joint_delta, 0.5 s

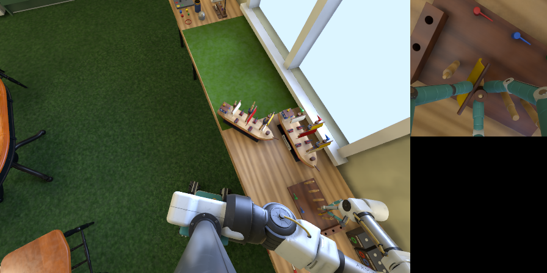R joints 61 115 -106 116 82 -47 -28, 159 -656 97, -1 1 -100, 86 51 0, 17, tips 0 -15 199, 12 7 199, -13 7 199. Torso joints 472. Base. Camera 28 -1 1191, 35 8 -93, 21 -98 -1

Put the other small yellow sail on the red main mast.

R506551577549535423486485t500503499i495497498m505497498
